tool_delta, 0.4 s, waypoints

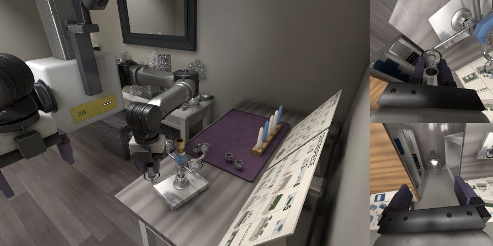R -282 261 298, 0 100 0, 62 0 79, 94. L -113 421 489, 0 100 0, 100 0 -9, 29. Base. Camera 593, -1 48 88, 100 2 0

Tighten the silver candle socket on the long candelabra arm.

R500500500 L500500500500500521515 B500500500
